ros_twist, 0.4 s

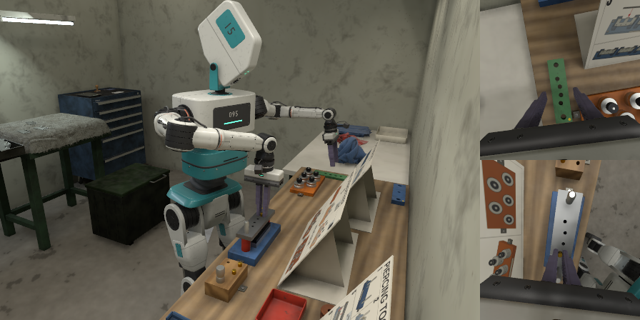R 400 -95 109, 0 0 -100, -94 -33 0, 11. L 262 645 87, 20 6 -98, 29 -96 0, 68. Base. Camera 1110 -936 687, -66 67 -33, 71 71 2

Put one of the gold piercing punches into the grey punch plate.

right_twist: {linear: {x: 0.000, y: 0.000, z: -0.001}, angular: {x: 0.00, y: 0.00, z: -0.02}}
right_gripper: {position: 0.024}
left_twist: {linear: {x: 0.000, y: 0.000, z: 0.000}, angular: {x: 0.00, y: 0.00, z: 0.00}}
left_gripper: {position: 0.068}
cmd_vel: {linear: {x: 0.000, y: 0.000}, angular: {z: 0.000}}
